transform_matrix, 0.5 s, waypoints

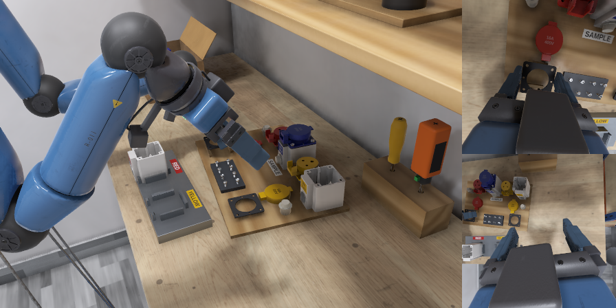R 461 -279 287, 58 8 -81, 14 -99 0, 94. L 569 137 56, 34 -5 -94, -13 -99 0, 68. Base. Camera 264 -786 614, 28 79 -54, 92 -38 -7
right matrix: 0.801 0.138 0.582 0.461 0.111 -0.990 0.082 -0.279 0.588 -0.001 -0.809 0.287; gripper: 0.094
left matrix: 0.931 -0.134 0.340 0.569 -0.126 -0.991 -0.046 0.137 0.343 0.000 -0.939 0.056; gripper: 0.068
base: 0.000 0.000 0.000

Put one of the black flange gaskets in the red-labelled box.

right matrix: 0.801 0.138 0.583 0.461 0.111 -0.990 0.082 -0.279 0.588 -0.001 -0.809 0.287
left matrix: 0.939 -0.034 0.342 0.426 -0.032 -0.999 -0.012 0.115 0.342 0.001 -0.940 0.121; gripper: 0.066
